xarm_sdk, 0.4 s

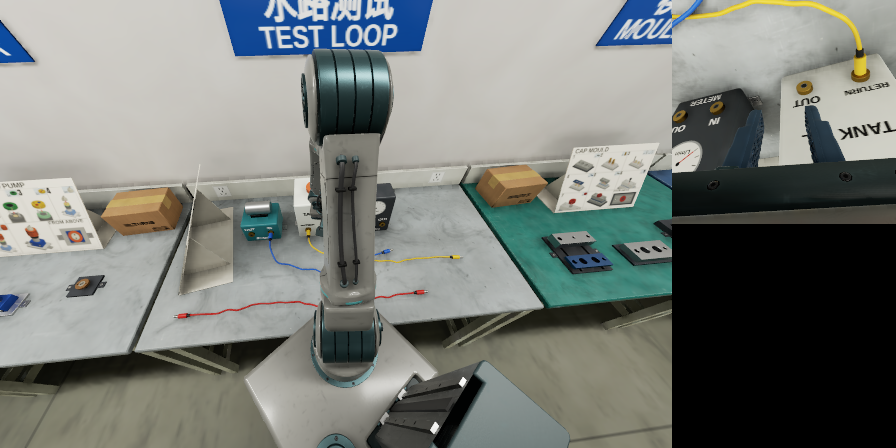R 390 -247 182, 20 -29 -93, 75 66 -4, 36. Base. Head -42 50. Camera -20 98 805, 48 -43 -76, -67 -74 0
arm.set_servo_cartesian([390.4, -246.9, 181.6, -177.5, 20.6, 131.8])
arm.set_gripper_position(282)
base.move(0.0, 0.0, 0.0)
head.move(-42.0, 49.9)

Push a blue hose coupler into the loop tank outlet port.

arm.set_servo_cartesian([376.1, -274.4, 180.7, -177.4, 24.9, 114.3])
head.move(-41.8, 49.9)
